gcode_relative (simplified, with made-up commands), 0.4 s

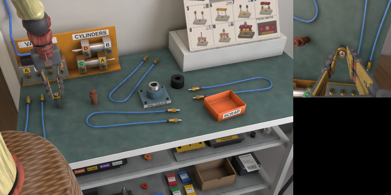R 552 -231 930, 1 0 -100, 5 100 0, 27. Camera -434 -155 1651, 70 -32 -64, -44 -90 -3

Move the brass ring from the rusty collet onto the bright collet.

G91 G1 X-0.1 Y-0.1 Z-2.8 A0.0 B0.0 C0.0 S0.0
